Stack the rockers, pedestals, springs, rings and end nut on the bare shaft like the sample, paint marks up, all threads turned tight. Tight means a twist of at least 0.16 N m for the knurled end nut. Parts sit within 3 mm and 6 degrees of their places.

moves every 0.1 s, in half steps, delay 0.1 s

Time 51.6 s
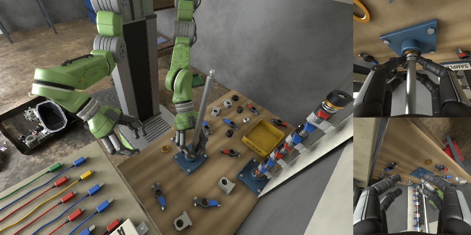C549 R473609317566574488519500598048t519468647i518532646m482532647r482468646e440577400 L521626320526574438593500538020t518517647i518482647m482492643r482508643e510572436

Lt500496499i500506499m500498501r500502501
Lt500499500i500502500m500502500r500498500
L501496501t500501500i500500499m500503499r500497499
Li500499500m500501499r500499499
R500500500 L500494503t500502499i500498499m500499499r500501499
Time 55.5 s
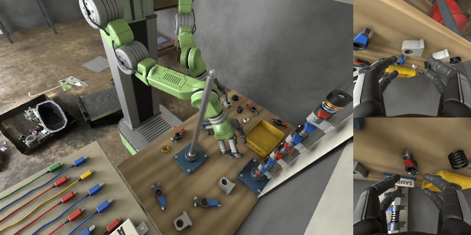C549 R563629327561575473540501592048t519468647i518532646m482532647r482468646e461578388 L556627382562575475539500592064t518540647i518460647m482460647r482540647e511576475

hold
R499514501501500499500t500506500i500495500m500494500r500505500
R500528500t500512500i500489500m500489500r500511500
R499532499t500512500i500488500m500488500r500512500
R499524499499500499500t500504499i500496499m500495499r500504499
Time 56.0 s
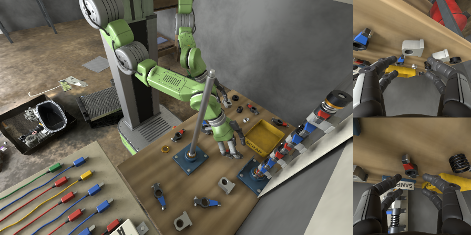C549 R563633327561574473540500592034t519476647i518526647m482525647r482475646e462578388 L556627382562575475539500592064t518540647i518460647m482460647r482540647e511576475

R499514501t500514495i500481494m500480493r500519494
Rt500523489i500468485m500468484r500531485
Rt500530485i500459477m500461477r500539478
Rm500476485r500525485
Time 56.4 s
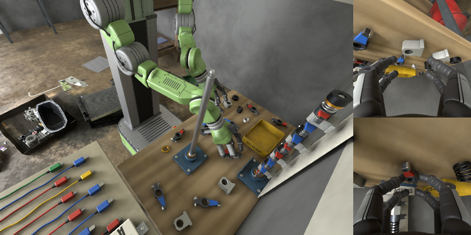C549 R563635327562574473540500592023t519481646i518520645m482506641r482492641e462578388 L556627382562575475539500592064t518540647i518460647m482460647r482540647e512576475

Rt500528487i500462480m500479489r500522488
R499496501t500525489i500465483m500482491r500519491
R497482503t500523490i500467485m500484493r500517492
R496462504t500521492i500470487m500487494r500514493
R491436505t500518493i500473489m500490495r500510495
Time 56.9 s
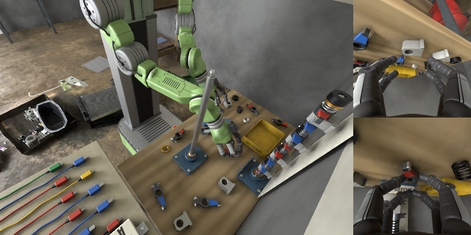C549 R562633327561574473540500592022t519482646i518520646m482504641r482494642e461578388 L556627382562575475539499592064t518540647i518460647m482460647r482540647e511576475

R485416511500498500500t500515495i500477491m500494497r500507497
R478392515t500512496i500481494m500497499r500503499
R475378517500496500500t500510496i500485495m500501500r500501500
R472372517501494501500t500509497i500488496m500503501r500498501
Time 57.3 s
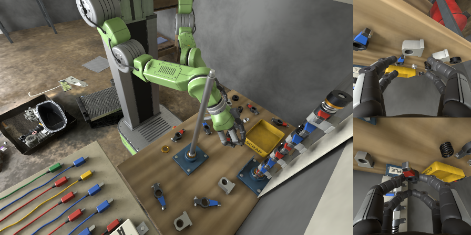C549 R558612330562574474539500592024t519481647i518520646m482506642r482493642e457577391 L556627382562575475539500592064t518540647i518460647m482460647r482540647e511576475

R471372519501494501500t500507498i500490497m500505502r500496501
R471370519501490501500t500506498i500492498m500505502r500495502
R472370517501486501500r500495502
R474370516501480501500i500492498m500503501
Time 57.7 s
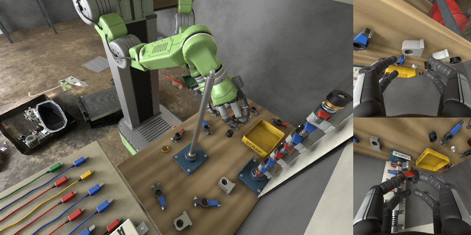C549 R553585334563574478533500595025t519480647i518521647m482511644r482488644e458571390 L556627382562575475539500592064t518540647i518460647m482460647r482540647e512576475

R473370514501476501500m500501500r500499500
R468370513500476503500i500490497
R463370510500478503500t499507498i500489497m500498500r500502499
R453374502501482501500t499508497i500488496m500497499r500503499
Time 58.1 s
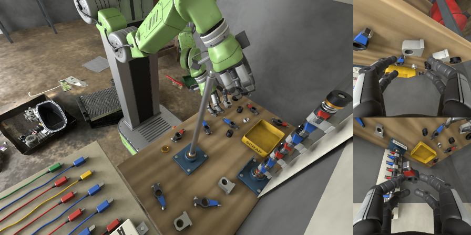C549 R547563336565575487519500598025t519481647i518521647m482512644r482488644e461564386 L556627382562575475539499592064t518540647i518460647m482460647r482540647e512576475

R444380492500484500500i500487496m500496499
R432400473500484500500t500508497i500488496m500498499e501446450 Le500498500
R424424456500484500500t500507498i500489497m500501500r500499500e492456447
R426454446500486500500i500490497e478458458 Le499504501
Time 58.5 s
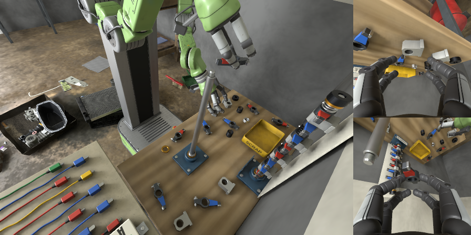C549 R533539332566575496507500600024t518481647i518521647m482509643r482490644e461550375 L556627382562575475539500592064t518540647i518460647m482460647r482540647e512576475

R436476445501488499500t500506498m500502501r500498500e474468466
R451492458501490499500i500491497m500502501e481482474
R469492472499494499500i500490497m500501500e487486482 Le500502500
R483498488t500507497i500489496m500499499r500501500
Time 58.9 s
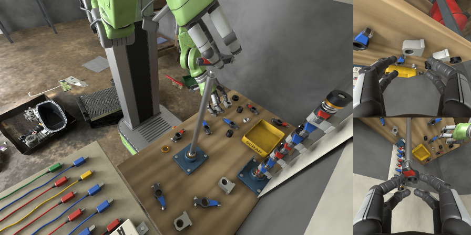C549 R523536323567574501500499600025t518480647i518521647m482511644r482488644e457546370 L555627382562575475539499592064t518540647i518460647m482460647r482540647e511576475

Rt500508497i500488496
Rt500509497i500487495m500497499r500503499
Rt500511496i500484494m500494498r500506498
Rt500512496i500483494
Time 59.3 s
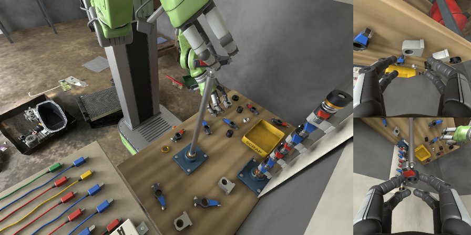C549 R522536322567574500500500600024t518480646i518520646m482508643r482491643e456545370 L556627382562575475539500592064t518540647i518460647m482460647r482540647e511577475

Ri500484495
R500504503t500510497i500486495m500499500r500500499
R500514503t500509497i500487496m500502501r500498501
R501524504t500508497i500489496m500503501r500497501
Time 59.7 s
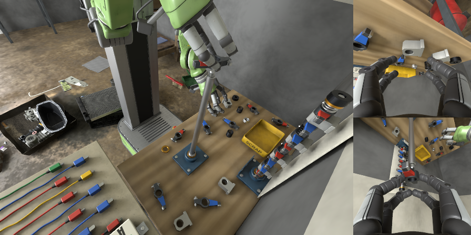C549 R522537322567574500500500600024t518481647i518521646m482507642r482492642e456545370 L555627382562575475539499592064t518540647i518460647m482460647r482540647e511577475

R500526503t500507498i500490497m500504502r500496502
R500526503500496500500t500506498i499491497
R499526501500492500500m500502501
R500536503500488500500m500501500r500499500
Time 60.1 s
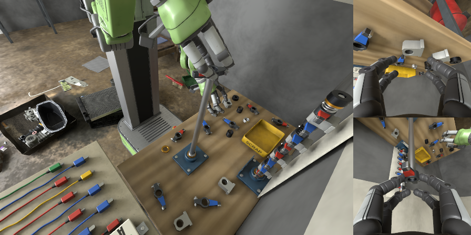C549 R522543322567574502498500600024t518480647i518521646m482510644r482489644e456549371 L556627382562575475539499592064t518540647i518460647m482460647r482540647e511577475

R499554501500486500500
R499578501500484500500
R499604501500482500500t500508497i499489496m500499499r500501499
R500624503499480501500t500509497i499488496m500498499r500503499
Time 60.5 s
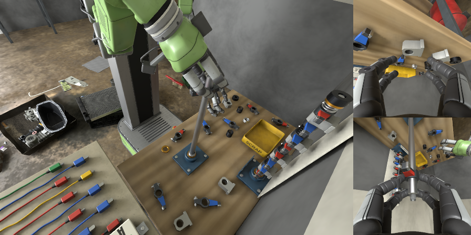C549 R522559322566574510485499599024t518480647i518521646m482511644r482488644e454558373 L555627382562575475539500592064t518540647i518460647m482460647r482540647e511577475

R500632503497480500500i499487496m500497499r500503499
R500638503499480499500t500510497i499485495m500496499r500504499
R499638501500480500500i499485495
R499638501500480500500t500509497i499486496m500499500r500501500
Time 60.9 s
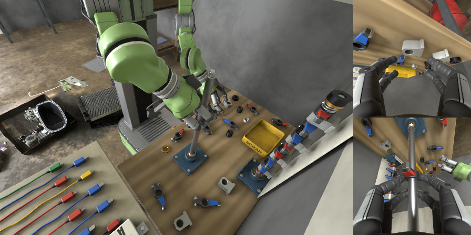C549 R522584323565574519472500596024t518481647i518521646m482507643r482491643e453566375 L555627382562575475539500592064t518540647i518460647m482460647r482540647e511577475

R499636501497482500500t500508497i499489496m500502500r500498500
R499626501497484500500t500506498i499491497m500505501r500495501
R499608501499484501500t500504499i499493498m500506502r500494502
R499582501499488501500i499492498r500496502
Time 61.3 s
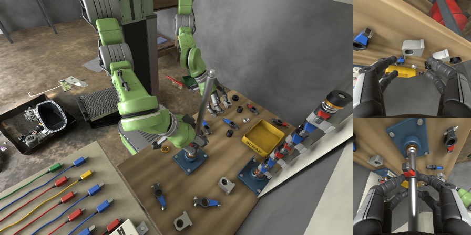C549 R522612323562574528460499591024t518481647i518521646m482510643r482489643e452573376 L555627382562575475539499592064t518540647i518460647m482460647r482540647e511577475

R499554501497492500500t500508497i499488496m500498499r500502499
R499528501i499487495m500496498r500504498
Rt500510496i499485495m500494498r500505498
R500500503i499485495r500504499
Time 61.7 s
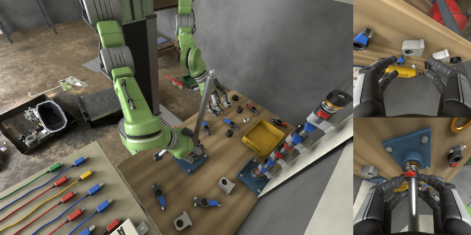C549 R522622323560574530455500589024t518481646i518521646m482509643r482490643e453575374 L555627382562575475539500592064t518540647i518460647m482460647r482540647e511577475

Rt501511497i499483495m500496499r500504499
Ri498484495 L500500500
Rt500505498i499492498m500499500r500501500 L500508500497502500500t500494500i500506500m500506500r500494500
R499498501t499500500i500500499m500501500r500499500 L500522500t500489500i500511500m500511500r500489500
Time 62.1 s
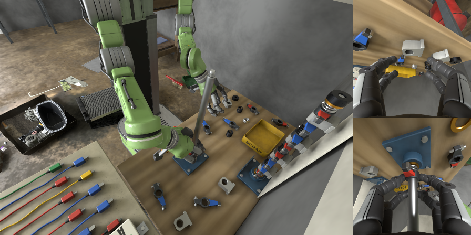C549 R522622323560574530455500589024t519481647i518521646m482506642r482492642e453575374 L556628382562575474539500592064t518539647i518460647m482460647r482539647e511577475

R499498501501500501500t499499500i500501500m500502500r500498500 L500532503t500488500i500512500m500512500r500488500
Rt500499500i500502500m500503500r500497500 L499530501500502500500t500496499i500505499m500505499r500495499
R501488501t500498499i500502500m500503500r500497500 L499520501t500487496i500519495m500519495r500481495
R501472501t500497499i500503500m500503500r500496500 Lt500476491i500534487m500533487r500467487
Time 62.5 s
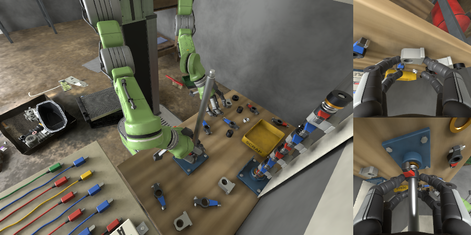C549 R522622323559574531455499589029t518479647i518523646m482509642r482490642e453574374 L556634382561574473540500592042t518529646i518471646m482474646r482526645e511578475

R489458500500502497500t500492499i500508500m500514502r500487502 Lt500469487i500542480m500540480r500461480
R465456492500504497500t500490500i500510500m500519503r500482503 Lt500472488i500538483m500523488r500477488
R446462477501510499500i500507500m500518503r500484503 Lt500474491i500535487m500509497r500491497
R436472461501516499500i500502500m500512502r500489502 Lt500481495i500526492m500501502r500499502
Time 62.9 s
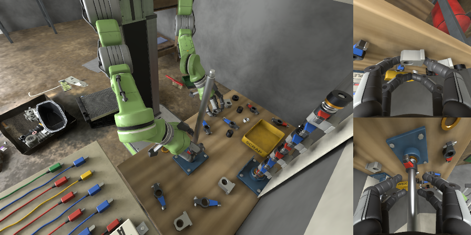C549 R518615321561574529457500590045t518470646i518531646m482523645r482477645e452574375 L556634382561574473540500592039t518527645i518472646m482495638r482505638e511578475

R447484440501522499500 L499490501500502500500t500485497i500521495m500496504r500504504
R473500418500532500500m500503501r500497501 L499474499500504500500t500489498i500516497m500493504r500507504
R511512408500540503500 L496450490499514499500t500491498i500513497m500490503r500510503
R546520408500548503500 L491430481499526499500t500493499i500510498m500490503r500510503
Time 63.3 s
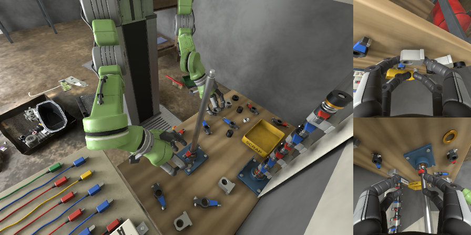C549 R510613307566573518475499597048t518468646i518532646m482531646r482469646e449573371 L555631381560574471542500591041t518527647i518471647m482490643r482510642e511578476

R570524414497554503500 L484412471500538500500t500494499i500509498m500491502r500509502
R578530422497558503500 L479400460500550500500t500495499i500507499m500493502r500507502
R572536436496556501500 L476396454500556500500t500495499i500506499m500495501r500505501
R563546450497548500500 L472398449500558500500t500496499i500505499m500496501r500504501
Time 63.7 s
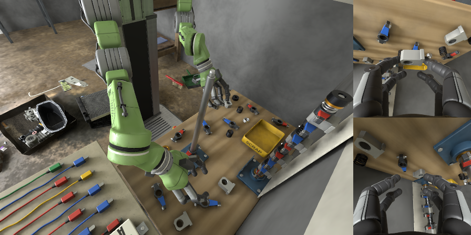C549 R525620287566574490516498599048t518468646i518532646m482532647r482468647e455571365 L551610372547574452571500570042t518528647i518470647m482479646r482521645e511574478

R545548469497534500500 L472400447500558500500
R528542483497518500500 L471398445499558501500t500495499i500508499m500501500r500499500
R512528495497508500500 L470398444499558501500t500493498i500511498m500504499r500496499
R504512502 L468398442500556500500t500491498i500512498m500505499r500495499
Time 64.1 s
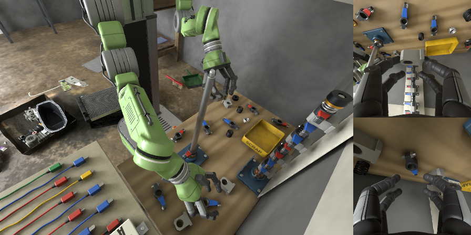C549 R532628282564574480531499595048t518468646i518532646m482532647r482468647e459571364 L545592362526574439591501540042t518528647i518470647m482477646r482523646e511572472

R501502504 L468398442500556500500t500492498
L468396445500556500500t500493499i500509498m500500499r500499500
L470392446500556500500t500495499i500508499m500497501r500503501
L470392446500554500500t500496499i500507499m500496501r500504501
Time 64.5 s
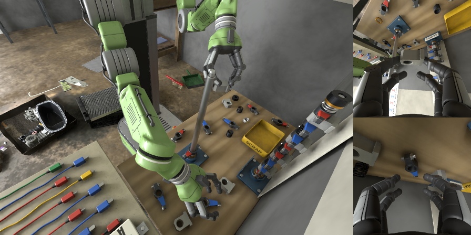C549 R532629282564574479532499595048t518468646i518532646m482532647r482468647e459571364 L537570349501574433600500501042t518528647i518470647m482481645r482519645e516566456

L470394446499554501500i500506499m500496501r500504501
L468394445499556501500t500496499i500505499r500503501
L467400441501556501500m500497500r500503500
L464408435500558500500i500506498m500499500r500501500e538408394
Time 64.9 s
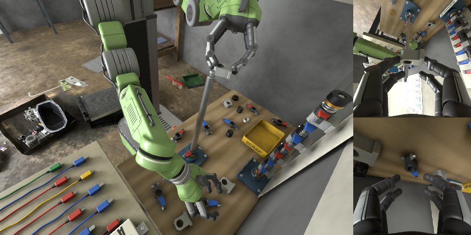C549 R532629282564574479532499595048t518468646i518532646m482532647r482468647e459571364 L530549337475574438593500462042t518528647i518470647m482477646r482523646e524551437

L462426432500554500500t500495499i500508498m500502500r500498499
L462450432499546501500t500492498i500512497m500506499r500494499
L467472444499536501500t500490498i500514497m500508498r500492498
L475486461499524501500m500506498
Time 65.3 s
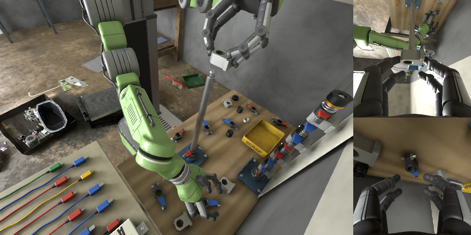C549 R532629282564574479532499595048t518468646i518532646m482532647r482468647e459571364 L522536323454574452573501431042t518528647i518470647m482479645r482521645e530533417

L485496481499512501500t500493498i500511498m500501500r500499500
L493500495499504501500t500494498i500509498m500497501r500504501
Lt500495499i500507499m500495502r500505502
Lt500496499i500506499m500495501r500505501
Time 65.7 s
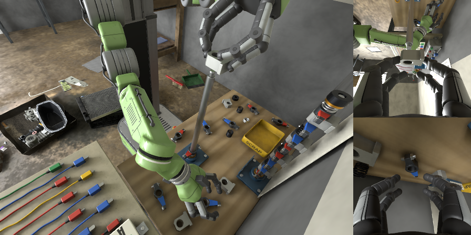C549 R532629282564574479532499595048t518468646i518532646m482532647r482468647e459571364 L519535319449574456566501425042t518528647i518470647m482481645r482520645e531527410

Lm500496501r500504501
Lt500496499i500505499m500497500r500503500
Li500506499
R501498504 L501500504t500495499i500508499m500501500r500499500
R501496504 Lt500492498i500512497m500505499r500495499
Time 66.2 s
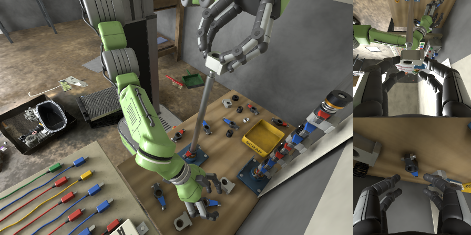C549 R532629282564574479532499595048t518468646i518532646m482532647r482468647e459571364 L520535319449574456567501425042t518528647i518470647m482477646r482524646e531527410

Lt500490498i500514497m500508498r500492498
Lt500491498m500506499r500494499
Lt500493498i499510498m500501500r500499500
Lt500495499i499508498m500496501r500504501
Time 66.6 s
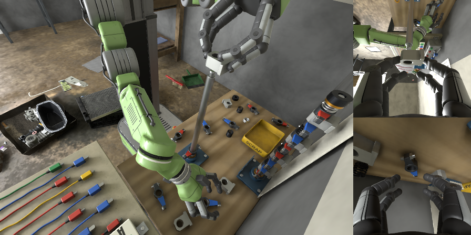C549 R532629282564574479532499595048t518468646i518532646m482532647r482468647e459571364 L520535319449574456567501425041t518528647i518470647m482483644r482517645e531528410

L498508504499500499500t500496499i499507499m500494501r500506501
R500498503 L498518504i499506499
L498526504499500499500t500496499i499505499m500496501r500504501
L500524503i499506499
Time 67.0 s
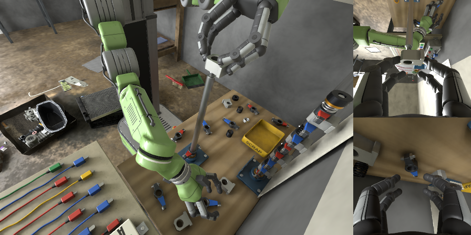C549 R532629282564574479532499595048t518468646i518532646m482532647r482468647e459571364 L520537319450574455567500425042t518528647i518470647m482478645r482522646e531529411

L501526504t500494499i499509498m500501500r500498500
L501530504t500493498i499511498m500504499r500496499
L500544503i499511498
L500562503i499510498m500502499r500498499
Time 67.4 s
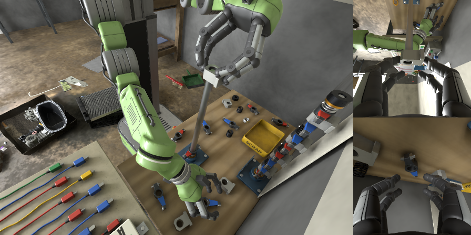C549 R532629282564574479532499595048t518468646i518532646m482532647r482468647e459571364 L520543319450574455567500425042t518528647i518470647m482478646r482522646e530533412

L498588504t500495499i499508498m500499500r500501500
L501608504i499507498m500497500r500502500
L501622504i499507499m500497501r500503501
L501630504i499508499m500499501r500501501
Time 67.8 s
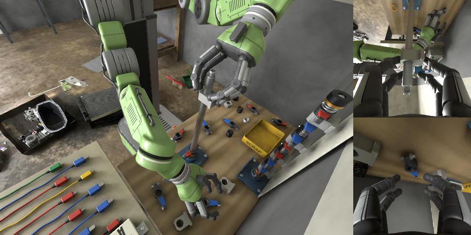C549 R532629282564574479532499595048t518468646i518532646m482532647r482468647e459571364 L519560319450574455566500425042t518528647i518470647m482479645r482521645e529543415

L500634503t500492499i499511498m500503500r500497500
L500632503t500492498i499512497m500505499r500496499
L500630503t500493498i499510497m500503499r500498499
L501626504t500495499i499508498m500499500r500501500
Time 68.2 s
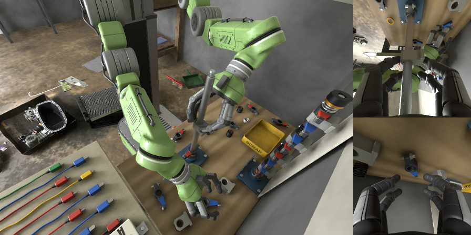C549 R532629282564574479532499595048t518468646i518532646m482532647r482468647e459571364 L520592319450574456566500425041t518528647i518470647m482481645r482519645e528557420

L501610504i499507499m500497501r500503501
L501590504t500496499i499506499m500496501r500504501
L500560503i499505499m500496501
L500538503t500496499i499505499r500503500
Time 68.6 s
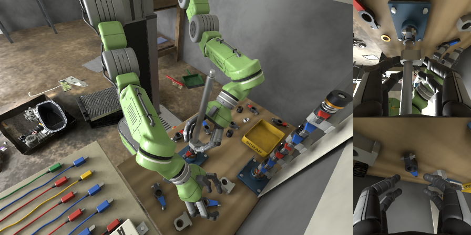C549 R532629282564574479532499595048t518468646i518532646m482532647r482468647e459571364 L520614319450574456566500425042t518528647i518470647m482478646r482522646e528561421

L500516503i499505499
L500504503t500494498i499508498m500502499r500498499
Lt500492498i499511498m500505499r500495499
Lt500491498i499513497m500507498r500493498
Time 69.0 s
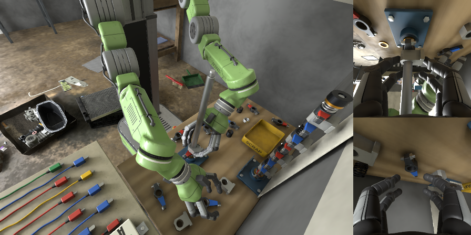C549 R532629282564574479532499595048t518468646i518532646m482532647r482468647e459571364 L520617319450574455567500425042t518528647i518470647m482476646r482524646e528561421

R500500503t500502500i500497500m500497500r500503500 Lt500493499i500511498m500505499r500495499
R500512503499500501500t500508500i500492500m500492500r500509500 Lt500498499i500503499m500499500r500501500
R500526503499502501500t500511500i500488500m500488500r500512500 L500496503t500501500i500499500m500495501r500505501
R500530503499502501500t500511500i500489500m500489500r500511500 Lt500502500i500498500m500494501r500506501
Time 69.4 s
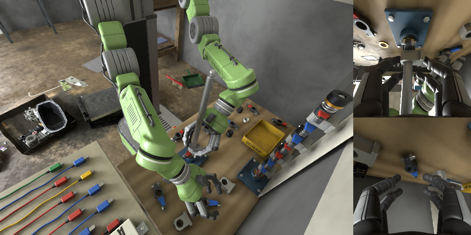C549 R532630282564574479532500595042t518471646i518529646m482529647r482471647e459571364 L520617319450574455567500425042t518528647i518470647m482482645r482518644e528562421

R499522501t500507498i500489497m500488497r500511497 L500494503t500502500i500498500m500494501r500506501
R500510503t500517493i500475489m500475489r500525489 L500480503t500502500i500497500m500495501r500505501
Rt501526487i500462479m500465479r500535479 L501464504500498500500t500505500i500495500m500491501r500509501
Rm500471483r500529483 L511454517500488500500t500508500i500491500m500487501r500512501
